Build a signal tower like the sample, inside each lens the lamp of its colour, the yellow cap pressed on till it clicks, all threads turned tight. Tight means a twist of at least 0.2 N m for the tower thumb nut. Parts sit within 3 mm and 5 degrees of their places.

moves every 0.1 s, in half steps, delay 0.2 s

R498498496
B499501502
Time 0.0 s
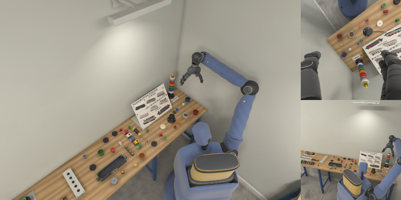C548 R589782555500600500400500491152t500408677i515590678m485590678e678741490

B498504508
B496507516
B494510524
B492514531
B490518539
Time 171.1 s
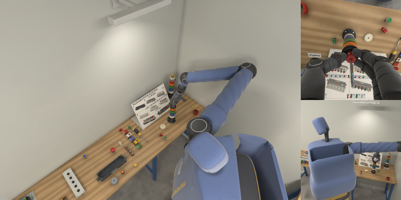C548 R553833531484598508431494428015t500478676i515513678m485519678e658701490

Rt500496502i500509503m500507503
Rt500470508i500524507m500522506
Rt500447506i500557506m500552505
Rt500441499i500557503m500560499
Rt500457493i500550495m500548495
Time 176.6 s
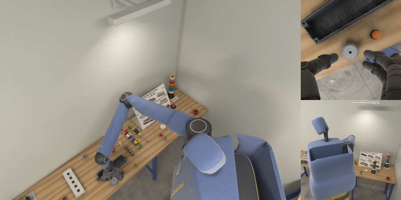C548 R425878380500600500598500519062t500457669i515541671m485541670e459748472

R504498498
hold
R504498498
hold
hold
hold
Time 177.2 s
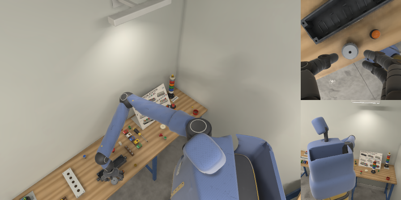C548 R426878380500600500598500519062t500457669i515541671m485541670e459748472

R500510500
R496526502
R496542502
R496550500
R498542500
R500528498t500502498i500496494m500496494
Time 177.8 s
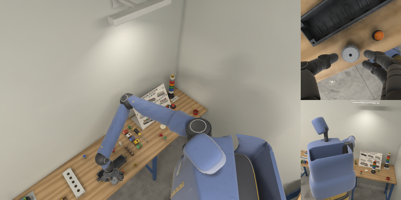C548 R425882380500600500598500519062t500457669i515541671m485541670e460752471

R502518498t500509492i500490490m500490490
R502512498t500508495i500499500m500499500
R502508498t500504498i500500502m500500502
R502508498t500503500i500500503m500499503
hold
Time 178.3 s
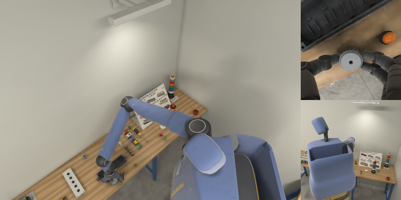C548 R424892380500600500598500519049t500463664i515534664m485535664e460757470

Rm500497499
Rt500502499i500498499
Rm500498499
hold
Ri500499499m500498499
hold
Rt500503499
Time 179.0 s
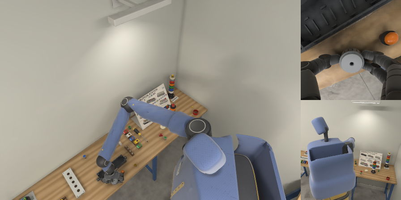C548 R424893380500600500598500519048t500465664i515535667m485536667e460758470

Rm500498498
hold
Rt500502499
Rt500503498i500498499
hold
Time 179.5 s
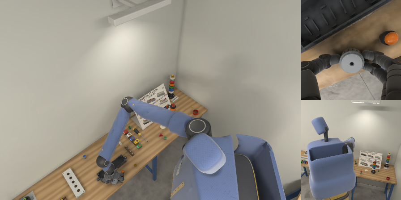C548 R424893380500600500598500519048t500465663i515535666m485536665e460758470

hold
R504478500i500498499e499482506
R509456505
R524436517m500497499
R544424531500498500500i500498499
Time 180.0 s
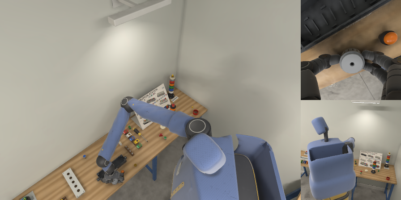C548 R425893380500600500598500519048t500465662i515535666m485536665e460756470

R560428547
R571438558500498500500
R580448563502498498500
R580454565502498498500i500498499e569464568
R582462565502496498500e575464569
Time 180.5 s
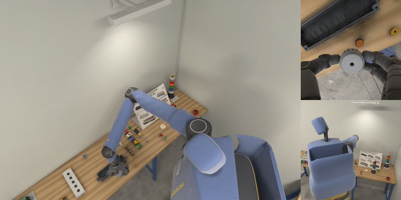C548 R437874391499600499598501520048t500465662i515535665m485536665e470746484

R583464567
R585466566m500497499
R583466567500498498500t500503498
R583466569
R583468569502498500500
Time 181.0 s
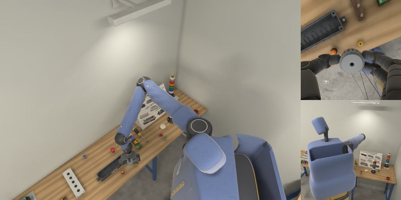C548 R459864409499600500597501522048t500465662i515535665m485536665e491737503

R583470569502498500500i500498499e623474554
R583470569502498498500e631472551
R583472569500498498500e644474543
R583474569500498498500
R581478569
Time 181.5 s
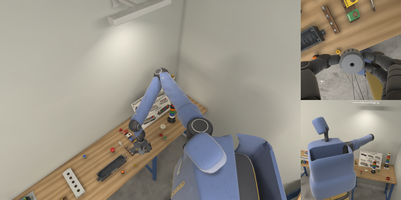C548 R482855428499600500597501524048t500465661i515535665m485536665e524731519

R581482569502498500500
R579486569
R577488567502498498500
R577492567
R579496569
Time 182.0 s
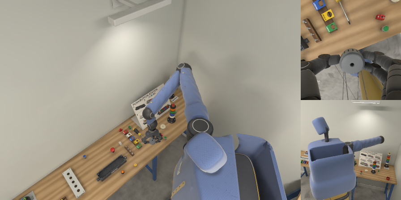C548 R503851448499600500597501526048t500465661i515535665m485536665e567726525

R581498571
R581500573502498500500
R584504574e655490449
R581508573e648494442
R581510571
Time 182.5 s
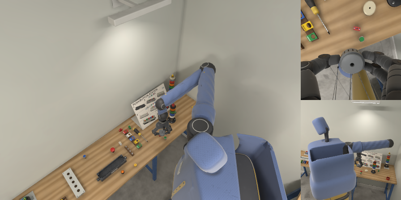C548 R525850467500600500596500527048t500465661i515535665m485536665e609722519

R584512574
R584516574
R582514575e592490441
R579514573e578494446
R579516573e566494450
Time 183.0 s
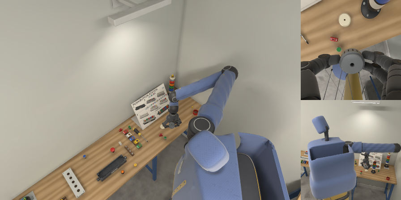C548 R545853486500600499596500528048t500465661i515535665m485536665e642719504

R580516575e553490457
R579520573e544494462
R577520573e536496467
R579522573e531498472
R579522573e522500479
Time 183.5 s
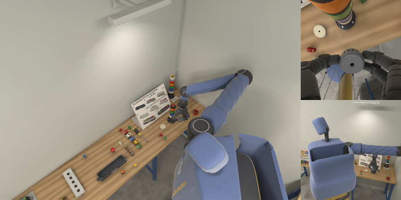C548 R569859508500600499596500528048t500465661i515535665m485536665e659716490

R577524571e514498486
R575524573e509506491
R577524573e505504495
R577526571e498506502
R577526571e491510509
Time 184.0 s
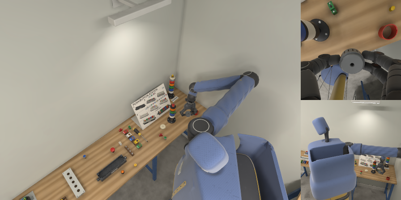C548 R589866527500600499596501528048t500465661i515535665m485536665e666715484

R573528568e489516511
R568526566e488518514
R555524554e486520516
R537516536e486516516
R518510518e488514514
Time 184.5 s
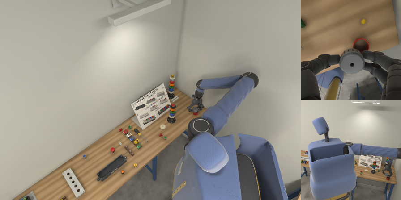C548 R612875548499600499596501528048t500465661i515535665m485536665e665717484

R507502505m500497498e491510511
hold
hold
Ri500498499
hold
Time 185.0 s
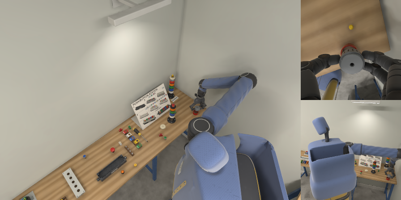C548 R618878554500600500596501527048t500465661i515535665m485535664e664719485

R496496498
R492496499
hold
hold
hold
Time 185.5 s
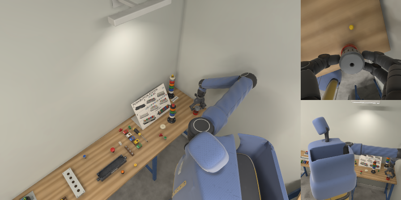C548 R617878554500600500596500527048t500465661i515535664m485535664e664719486

R496508497t500504498m500496498
R493522495t500505498i500497498
R493530495e484530516
R494532497e484534516
R498526496
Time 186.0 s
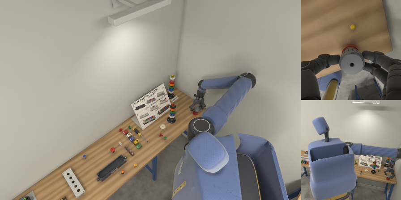C548 R617880554500600500596500527047t500465661i515535664m485535663e663720487

R498514496t500504499i500498499m500497499
R500500496t500501500i500499500m500499500
R498492498t500499501i500501501m500501501
R498492498t500498503i500502504m500502504
Rt500496506i500502505m500503506
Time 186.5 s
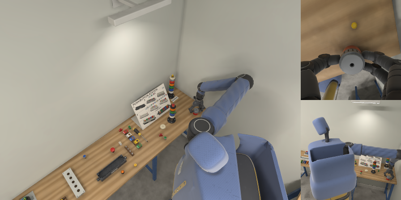C548 R616887553500600500596500527048t500465661i515535663m485535663e662724488

R498504500t500496507i500504507m500503507
R498512500i500503504m500503504
R498516500t500496503
R498514498t500498501i500501500m500501500
R500508498i500501500
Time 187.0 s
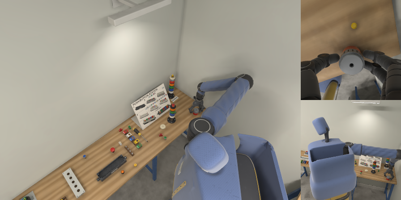C548 R616887553500600500596500527057t500460668i515539670m485540670e661724489

Rm500501500
Rt500499500i500501500
Rt500501497i500497494m500496494
Rt500505492i500496493m500495493
Ri500496492m500496492
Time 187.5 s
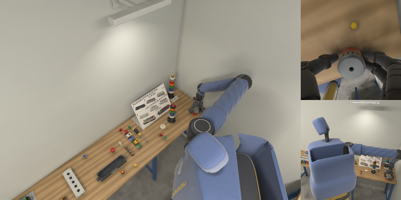C548 R616890554500600500596500527061t500457670i515541671m485541671e660725489

Rt500503494i500496494m500496494
Rt500501499i500496496m500499499
Rt500496505i500496498m500501501
Rt500496506i500496499
Rt500501502i500500499m500498499
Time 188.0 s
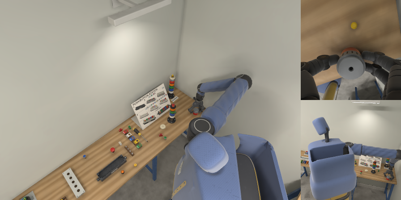C548 R616890554500600500596500527051t500462661i515534661m485536662e660726489

Rt500507496i500498499m500494496
Rt500511494i500496499m500492496
Rm500493497
hold
Rt500506497
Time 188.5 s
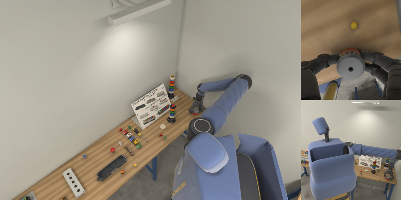C548 R616890554500600500596500527048t500463664i515532660m485534661e660725489

Ri500496499
Rt500506498
R498492498e493510507
R496478497e500502500
R491458495500498500500e502488500
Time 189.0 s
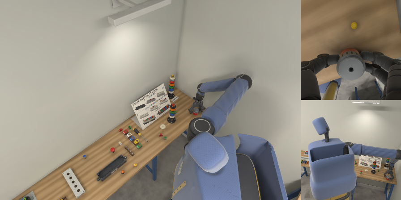C548 R616890554500600500596500527047t500463662i515531660m485534661e660725489

R483430492500496500500e506468497
R473408489500492500500
R464398486500490500500e505454493
R454396483500488500500e502460496
R452398484498486500500i500496498e498458498
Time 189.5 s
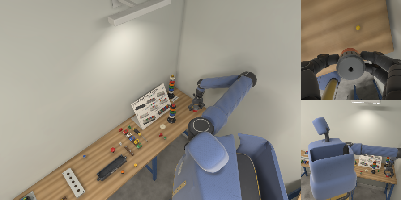C548 R612873552500600500595500532048t500463662i515531660m485534661e664717486

R449400482498486500500e494458501
R447400482498486500500e494464501
R447398482500484500500e494468501
R447400480500482500500e490470503
R447402480498482498500e489466505
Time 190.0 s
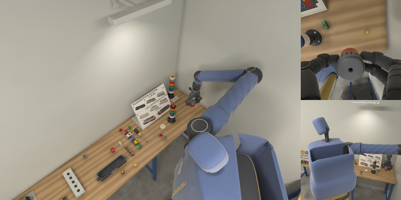C548 R599846548500600500590500544047t500462662i515530659m485534661e666704482

R445402480498482500500e485468508
R443400479498480500500e485470508
R441400479498478500500e483472510
R441404477498476500500e479474513
R437406477498474500500e476476517
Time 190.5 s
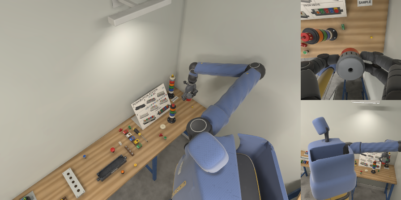C548 R587822544500600501582500557047t500462662i515530659m485534660e666694481

R430410474498472500500e469482524
R420424471498470498500e460488535
R414442468498470498500t500506499i500496498m500494498e455496542
R412476468498478500500e451508546
R418506474498486500500
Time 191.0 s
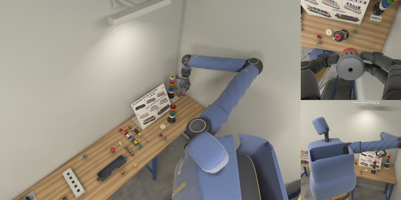C548 R567797537500600501563499578047t500462662i515530659m485534660e660687484

R444526483e456498536
R473530489e470478518
R493518493e487482506
Re494494503
hold
